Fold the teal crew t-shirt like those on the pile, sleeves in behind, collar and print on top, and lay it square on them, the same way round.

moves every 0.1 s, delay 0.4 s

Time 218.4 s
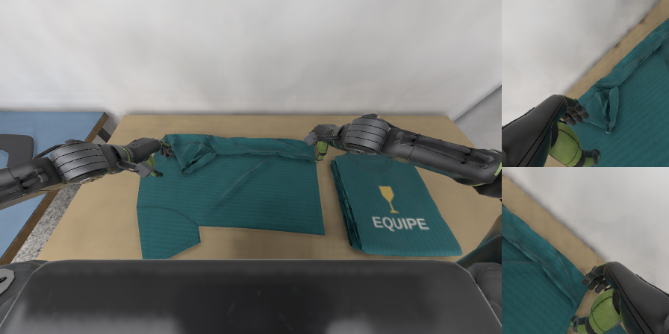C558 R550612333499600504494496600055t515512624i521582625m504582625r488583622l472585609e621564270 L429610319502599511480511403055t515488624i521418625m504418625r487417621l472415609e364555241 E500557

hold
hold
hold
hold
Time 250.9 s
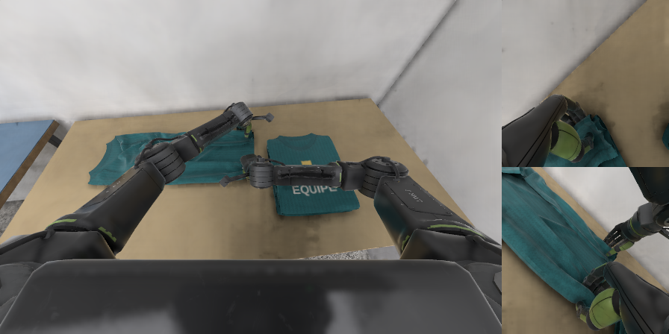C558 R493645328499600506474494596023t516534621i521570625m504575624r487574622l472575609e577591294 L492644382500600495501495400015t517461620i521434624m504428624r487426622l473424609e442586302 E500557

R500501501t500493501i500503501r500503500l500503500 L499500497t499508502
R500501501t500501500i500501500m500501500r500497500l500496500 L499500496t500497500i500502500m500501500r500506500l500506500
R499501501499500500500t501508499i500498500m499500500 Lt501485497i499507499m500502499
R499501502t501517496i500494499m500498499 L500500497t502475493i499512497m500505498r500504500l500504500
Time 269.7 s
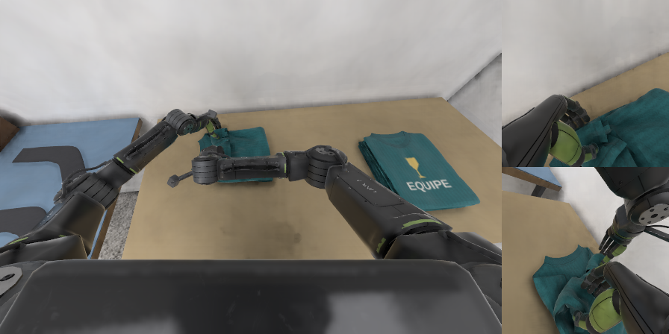C558 R462635330513598515465490593038t515520624i521574625m504574625r487574621l472576609e543588301 L460633377535593510505509401038t515480624i521426626m504427626r487426621l473424610e401593283 E500557

R496488499497503504500t500496500r500504500 L495488499500505508500t500504500i500496500m501496500
R500484499498505504500t501495500i500505500m500505500r500505500l500504500e498490505 L500485500500507508500t500505500i500495500m500495500r500496500l500495500
R502481499498507504500l500503500e499482509 L502482500500508507500r500497500
R503479499498507503500t500496500i500504500m500504500r500504500l500504500e499479510 L502479499500509507500t500504500i500496500m500496500r500496500l500497500
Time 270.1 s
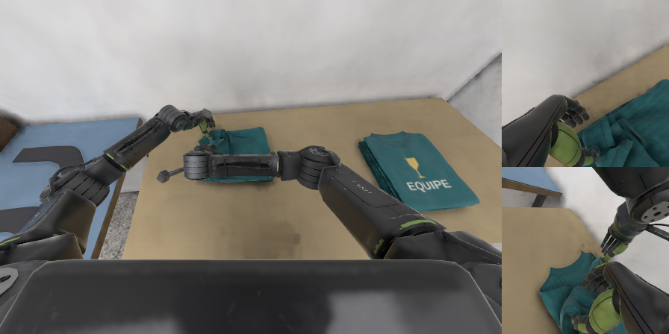C558 R456633329508599511467492594049t514515624i521579625m504579625r487580621l472582609e539588300 L454631377528596509500509400049t515485624i521421626m504421626r488421621l473419610e398589283 E500557

R504477499498506503500e500485507 L502477499500509507500
R506477499498505503500t500497500i500503500m500503500r500503500l500502500e502484507 L502477499500508506500t500503500i500497500m500497500r500497500l500498500
R507479500498505502500e505479509 L503479499500507505500l500499500
R507482500499504502500m500501500e503480508 L503482500500505504500l500499500
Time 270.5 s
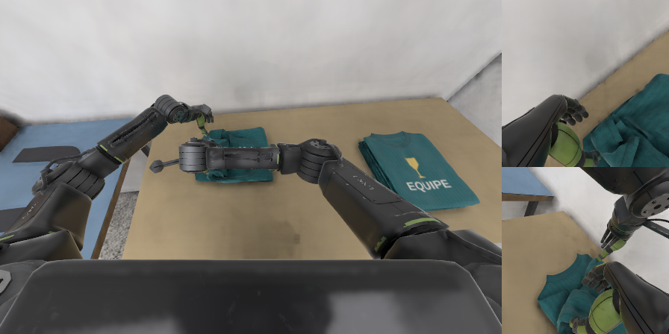C558 R455626329503600507475494597059t515510624i521584625m504584625r487585621l472587609e538584302 L453625377518598506488509401059t515490624i521416626m504416626r488416621l473413609e397585286 E500557

R505489499e502487505 L502489499500503503500
R502496499500501500500e499496501 L501495499
R501499499
L501499499
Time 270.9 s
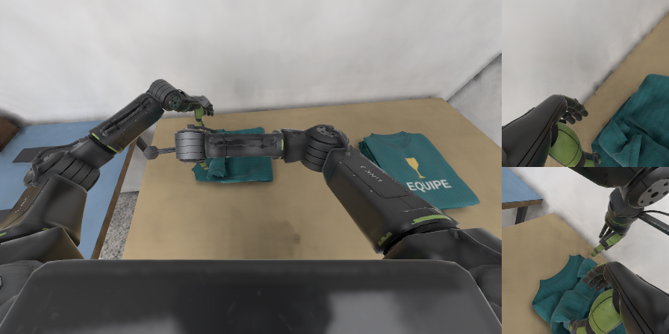C558 R457617329500600504483496598065t515507624i521587625m504587625r487588622l472589609e539576305 L453616377510599505476507403065t515493624i521413626m504413626r487413621l473411609e397579289 E500557

B500500499
B499501491
B497503477
B495504460
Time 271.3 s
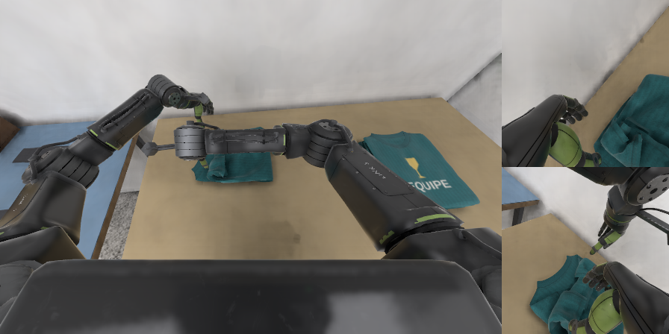C558 R458615329499600504484496599066t515507624i521587625m504587625r487588622l472589609e540573306 L453614377508600505474507404066t515494624i521413626m504413626r487412621l473410609e397578290 E500557

B494506447
B493507438
B493508433
B493507433
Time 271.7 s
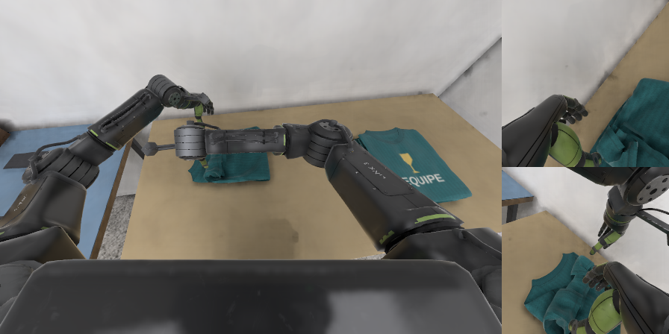C558 R458616329499600504484496599066t515507624i521587625m504587625r487588622l472589609e539573307 L453614377508600505474507404066t515494624i521413626m504413626r487412621l473410609e396578288 E500557

B493507437
B494506446
B495505458
B497503474
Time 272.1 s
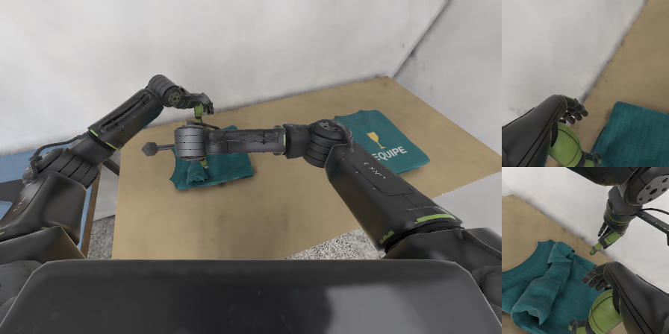C558 R458615329499600504484496599066t515507624i521587625m504587625r487588622l472589609e538573308 L453614377508600505474507404066t515494624i521413626m504413626r487412621l473410609e396578287 E500557

hold
hold
hold
hold
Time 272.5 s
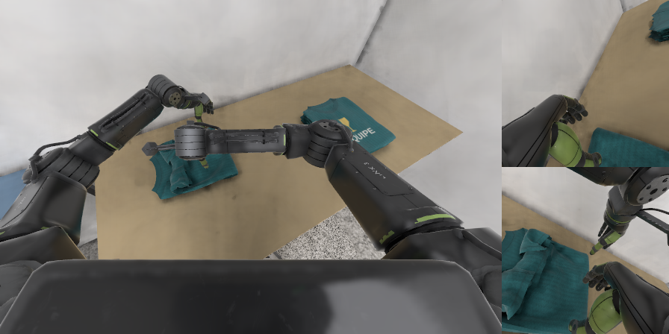C558 R458615329499600504484496599066t515507624i521587625m504587625r487588622l472589609e539573307 L453614377508600505474507404066t515494624i521413626m504413626r487412621l473410609e397578289 E500557

hold
R502499499 L501499499500501500500r500499500
R506499501500504501500 L499501500499504501500
R510500504499508501500e505496502 L497503501498507501500t500502500i500499500m500499500r500499500l500499500
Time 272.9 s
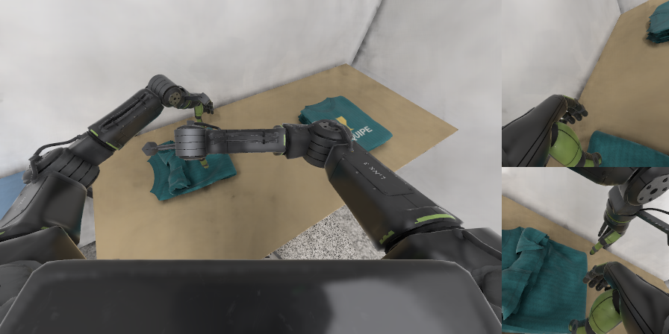C558 R458616329499600504484496599066t515507624i521587625m504587625r487588622l472589609e540573306 L453614377508600505474507404066t515494624i521413626m504413626r487412621l473410609e397578289 E500557

R513502506498510502500e505496502 L496504502498510501500r500499500
R516502508498512502500e506496502 L495505502498513501500i500498500m500498500r500498500l500498499
R517503508498514503500e506499501 L495506503498514502500
R516505507498515503500i500499500m500499500r500499500e505498501 L495508503497515502500t500502500i500498500m500498500r500498500l500497499
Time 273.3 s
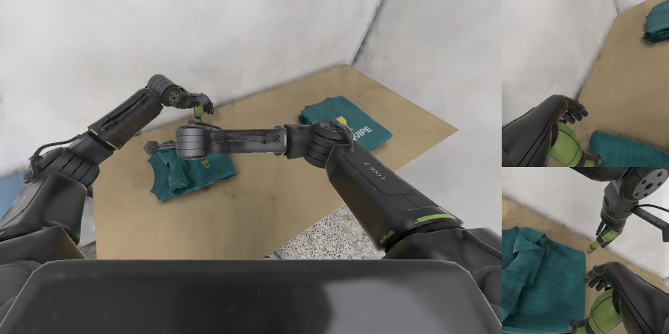C558 R459616330499600503488497599066t515507624i521587625m504587625r487588622l472589609e540573307 L453615377507600503470505405066t515494624i521413626m504413626r487412621l473410609e397578290 E500557

R516507506498516503500e503501500 L496509502496517502500l499496499
R515507507498516503500e502505499 L496510501496517502500t500502500i500498500m500498500r500498500l499496499
R513509506497517503500e500504499 L498510500497516502500
R511510504497517503500t500501500l501500500e498499500 L500509500498514502500
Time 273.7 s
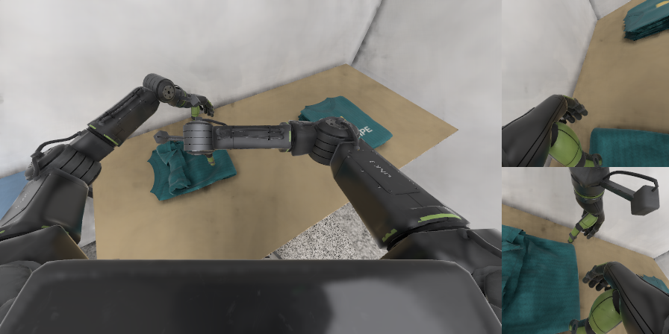C558 R465618333496600500507500600066t515507624i521587625m504587625r487588622l472589609e543572307 L450618378506600498452501412069t515495624i521411626m504411626r487410621l473411609e399577291 E500557

R508510502498515503500e496502499 L500510499498510502500l500499500
R507511501499514502500l500501500e496506498 L500511498498507502500t500501500m500499500
R505512500499512502500 L501511498499505502500
R504513500499509502500 L501509499499505502500
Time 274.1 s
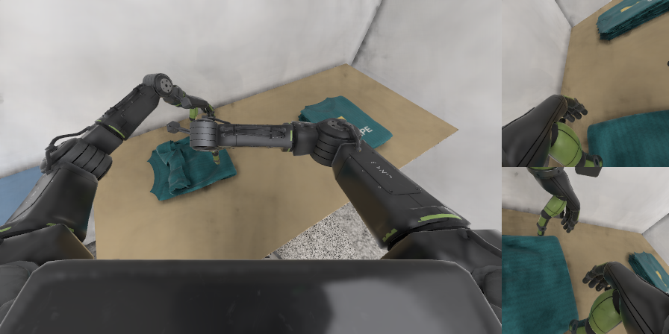C558 R471622336491600498532505595065t515507624i521587625m504587625r487587622l472589609e545573307 L448623379502600492432495427073t515497624i521409626m504409626r487408621l472407608e404576295 E500557

R503513500500507502500 L501509499499505501500
R503513499500506502500 L501508499499504501500i500499500r500499500l500498499
R502512499500505502500 L501507498499503501500
R501510499500505501500 L501505498500503501500
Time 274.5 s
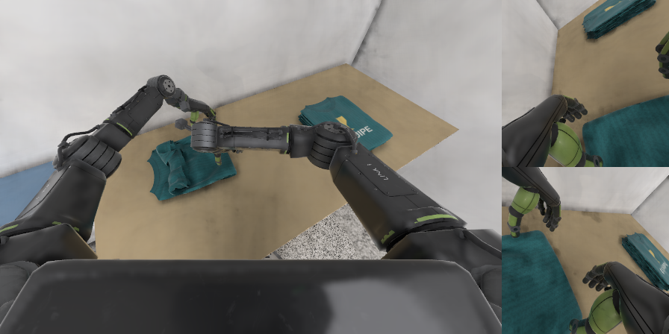C558 R473627337487599498550509586064t515507624i521587625m504587625r487587622l473589609e543575306 L448628379498599490425492435074t514498624i521409626m504408626r487408621l473408608e408577297 E500557

R501505499
hold
L501499499
hold
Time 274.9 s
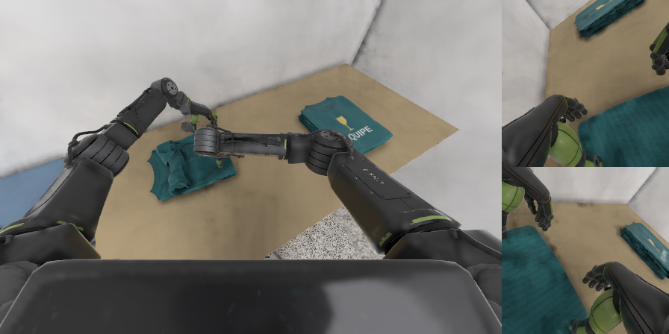C558 R474633337484599498557510581064t515507624i521587625m504587625r487587622l473589609e543579305 L448632379496599488421490440075t514498624i521408626m504408626r487407621l473408608e412577299 E500557

Rt500502500r500499500l500499500
R501501499t500501500i500499500m500499500l499502499 L503500499
R500504498500501500500t500502500r500498500l500499500 L504503500500501500500t501499500r500501500l499498499
R500506498500502500500t500506500i500497500m500498500 L505506501t501500500
R500507498500502499500t500502500m500497500r500498500 L505506501501501499500t500499500
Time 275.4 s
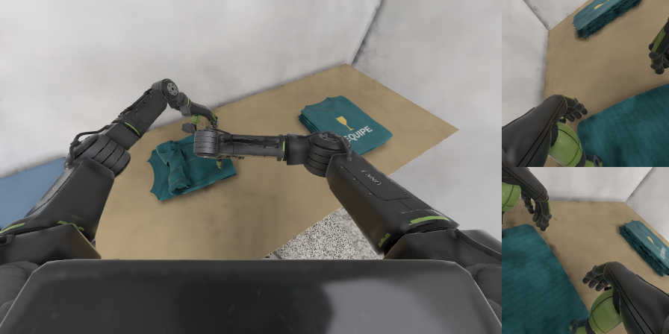C558 R474634337485599499559510580064t515507624i521587625m504587625r487587622l473589609e542580304 L448633379496599489420490440075t514498624i521408626m504408626r487407621l473409608e412577299 E500557

R501508498t500505500i500497500m500498500l499502499 L504507500t500501500i500501500m500501500l499497499
R501509499500501499500t500498500i500499500l499503499 L503509499t499500500
R501509499 L502509499t500501500
R501509499 L501509499t500499500
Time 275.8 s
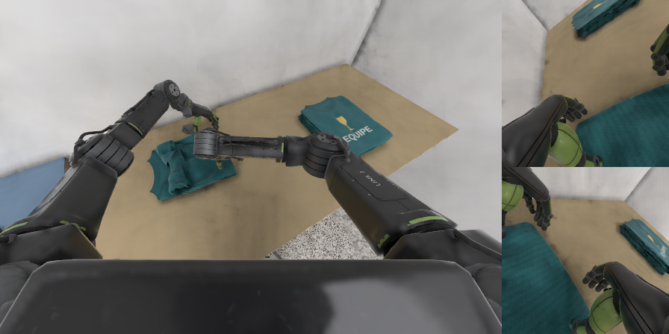C558 R473636337485599499560510579060t515510624i521585625m504586625r487586622l473584611e542581304 L449634380496599488420490441075t515498624i521408626m504408626r487408621l473410609e415578300 E500557

R501509499t500499500 L501508499500501500500t501500500
R501508499 L501507498
R501506499 L501506498
R501504499e498499500 L500506498
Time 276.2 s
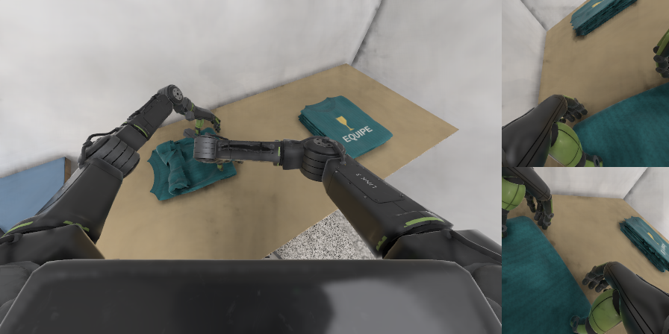C558 R473640337486599499561509578057t515511624i521583625m504584625r487584622l473583611e540583303 L450639380497599489419491441074t515498624i521409626m504409626r487408621l473408608e417579300 E500557

R500502499 Lt499500500
hold
R501500499
hold
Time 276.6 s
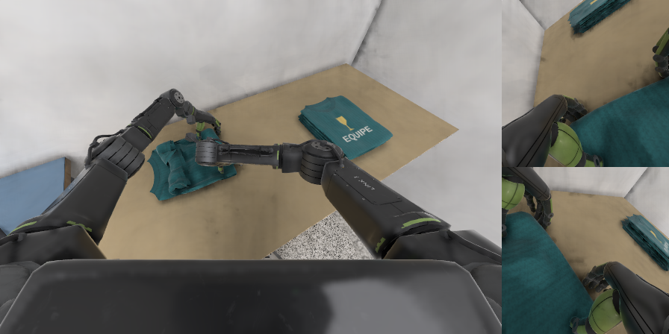C558 R473644337486599499561509578058t515510624i521583625m504584625r487584622l473583611e540585302 L450643380497599489419491442074t515498624i521409626m504409626r487408621l473408608e419580300 E500557

hold
Lm500499500
Rt500504500i500498500m500499500r500493500l499497498 Lt500497500m500501500r500506500l500504501
R500499498499500501500t500508500i500496500m500498500 L500500497500500501500t500490500i499504500m500503500
Rt501516498i499492499m500495499 L499500497499500502500t501482500i499509500m500505500
R500499498499501501500t501523497i499488499m500493499r500497500l500499499 L498500497t501471497i499515499m500509499r500503500l499500499
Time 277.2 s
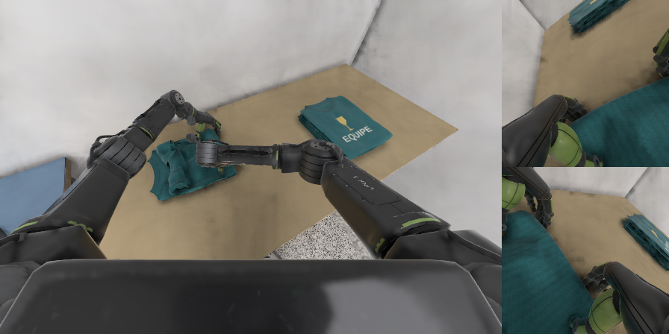C558 R473645337486599499561510578058t515510624i521583625m504584625r487584622l473583611e539584302 L450643381497599489419491442074t515498624i521409626m504409625r487408621l473408608e420581301 E500557

R500499498499501501500t501520496i500489499m500492499r500496500l500497500 L499500496499500502500i500513499m500510499r500505500l499501499
R500499498499500501500t500510498m500493499r500494500l500494500 L499500496t500487497i500509499m500510499r500509500l499506499
R500499498499500501500t500501500m500496500 L499500497499500501500t500497499i500503500m500505500l499503499
R500499498499500501500t499492502i500502500m500500501r501500500l500499500 L499499497499500501500t500507501i500498500m500501500r500502500l499499499
